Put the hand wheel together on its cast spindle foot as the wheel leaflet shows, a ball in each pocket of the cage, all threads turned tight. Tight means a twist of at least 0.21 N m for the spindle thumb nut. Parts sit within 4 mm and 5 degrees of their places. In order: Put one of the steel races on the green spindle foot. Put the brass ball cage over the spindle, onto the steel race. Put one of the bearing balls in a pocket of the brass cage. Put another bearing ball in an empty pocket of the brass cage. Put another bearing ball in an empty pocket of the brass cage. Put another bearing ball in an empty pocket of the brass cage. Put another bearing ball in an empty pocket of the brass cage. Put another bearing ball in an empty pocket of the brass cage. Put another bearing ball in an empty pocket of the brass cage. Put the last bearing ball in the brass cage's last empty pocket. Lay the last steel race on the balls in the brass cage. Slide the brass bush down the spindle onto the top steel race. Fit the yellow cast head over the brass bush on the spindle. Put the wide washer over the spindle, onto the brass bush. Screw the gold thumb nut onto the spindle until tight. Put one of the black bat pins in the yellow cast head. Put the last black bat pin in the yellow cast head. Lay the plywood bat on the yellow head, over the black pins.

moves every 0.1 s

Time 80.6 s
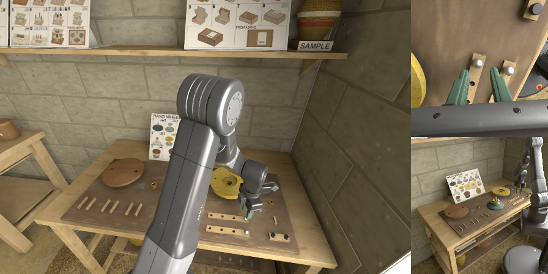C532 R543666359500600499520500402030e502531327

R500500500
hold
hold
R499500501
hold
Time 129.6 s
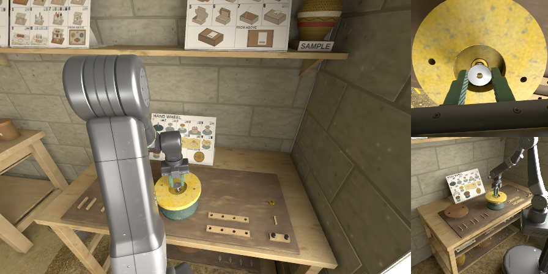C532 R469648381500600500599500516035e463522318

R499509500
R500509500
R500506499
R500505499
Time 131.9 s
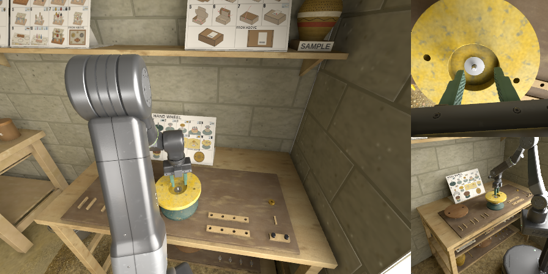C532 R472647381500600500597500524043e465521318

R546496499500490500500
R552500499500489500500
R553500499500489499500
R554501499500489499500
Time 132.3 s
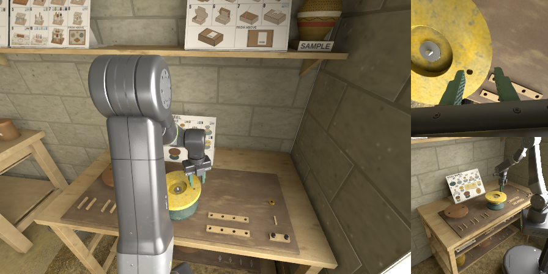C532 R493646381499600500592501539043e473522319

R554503499500488499500
R553507498500488499500
R552511499500489499500
R551515499500489499500
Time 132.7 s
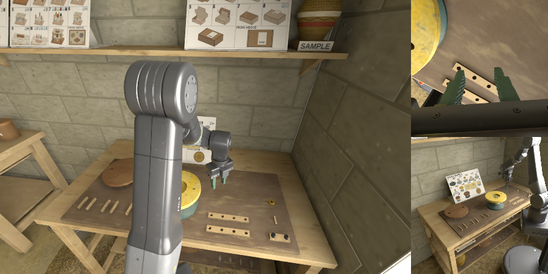C532 R517649381499600500584501554043e484525324

R551516499501488499500
R551516499501488499500
R551516499500489499500
R551517499500489500500
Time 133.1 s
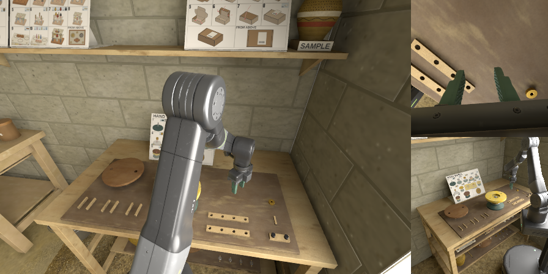C532 R539656381500600500573500568043e497532331

R550517499500489500500
R550516499500489499500
R550516499500489499500
R550516498500489499500
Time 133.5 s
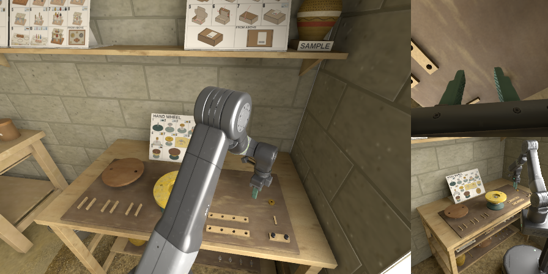C532 R561663381499600500560501580043e511541337

R547515499501489499500
R537511499501491499500
R526508499500494499500
R513504499
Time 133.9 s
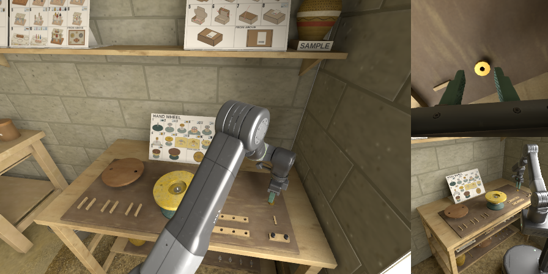C532 R578669381500600500549500587043e521549339

hold
R499499500
hold
hold
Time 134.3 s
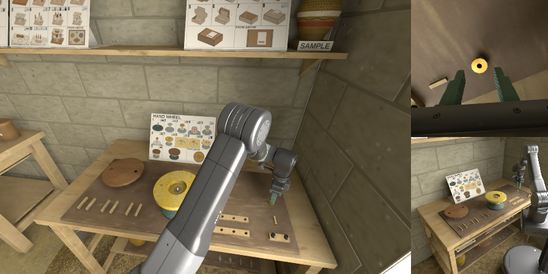C532 R579669381500600500549500587043e522550339

hold
hold
R499499500
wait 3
R499504500500496500500
R498509500500493500500
R498514499500492500500
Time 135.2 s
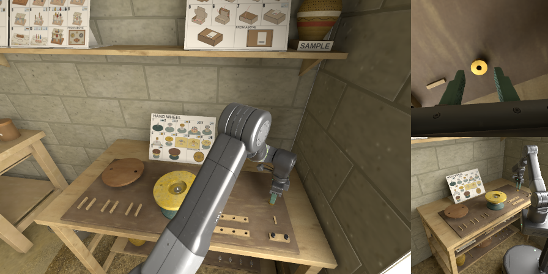C532 R579671381500600500544500590043e523551340

R499517499500493500500
R499517499
R499514499
R499507499
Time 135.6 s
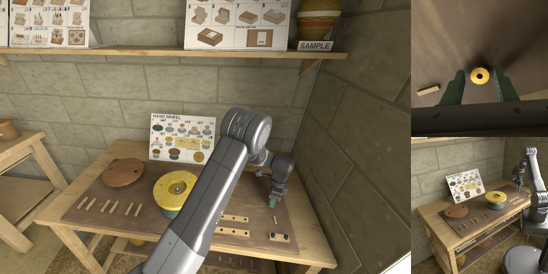C532 R579678381500600500538500592043e525555342

hold
hold
R500499500500500500477
hold
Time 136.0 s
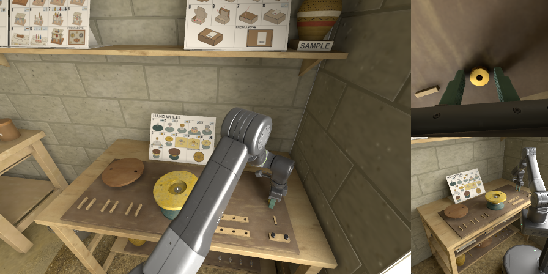C532 R579679381500600500538500592043e525555343

hold
hold
hold
hold
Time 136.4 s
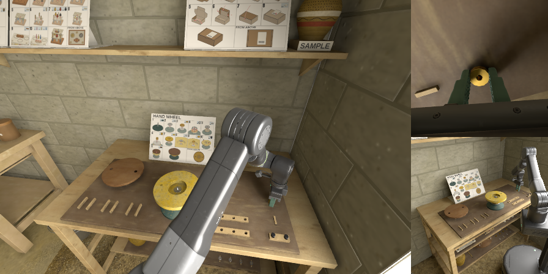C532 R579679381500600500538500592026e525555343

hold
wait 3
R496489499501499500500
R491479499501496500500
R476475500500488500500
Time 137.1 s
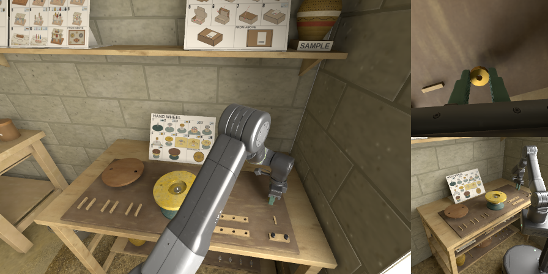C532 R576673381500600501534499594026e523552341

R462477500499480500500
R452479500500476500500
R448481500500475500500
R446482500500474500500
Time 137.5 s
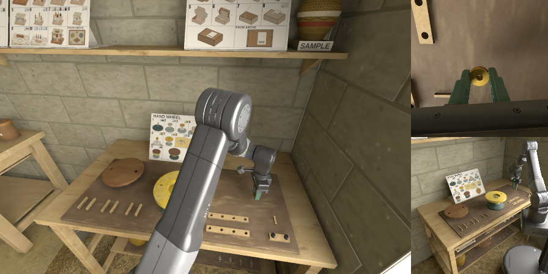C532 R555665381500600500498500600026e510541337

R446482499500474500500
R446482499500475501500
R447482500500475501500
R447482500500474501500
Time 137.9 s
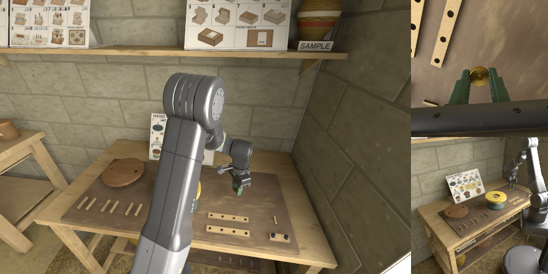C532 R532657381500600500460500592026e495531332

R446482499500474500500
R446482499500474500500
R447482500500474501500
R447484500500474501500
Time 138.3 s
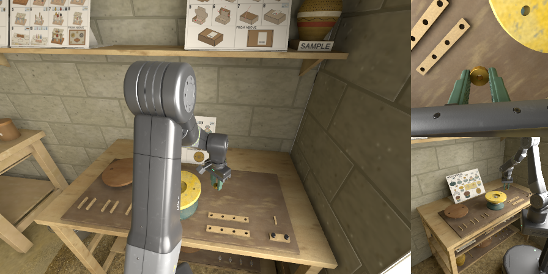C532 R509650381500600500427500569026e481525324

R446487499500475500500
R445492499500475500500
R444497500500474501500
R444500500500474501500
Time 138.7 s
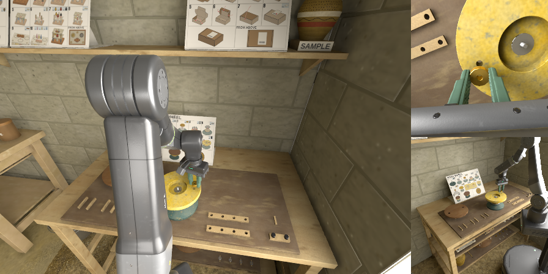C532 R485647381500600500407500536026e471522319

R446500500500476501500
R457499499500481501500
R470499499500486501500
R484499500500493501500
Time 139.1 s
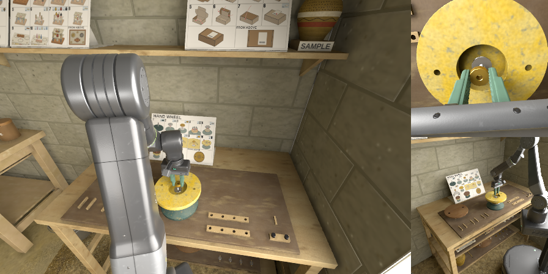C532 R469647381500600500400500510026e464521317

R495500500500498500500
hold
hold
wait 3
R501499499
